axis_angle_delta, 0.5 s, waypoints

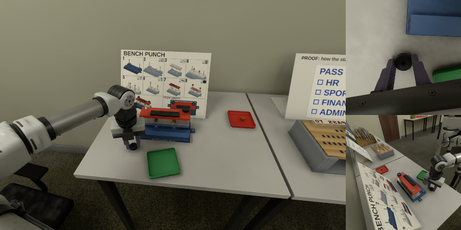R 648 194 21, 0 0 -100, 25 -97 0, 30. Base. Head 5 40. Camera 255 7 516, 76 6 -64, 8 -100 0

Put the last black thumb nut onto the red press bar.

position: 1.5 -0.3 4.6; rotation: 0.00 0.00 1.00 20.8; gripper: 2.2
base: 0.0 0.0 0.0
head: -0.1 0.0
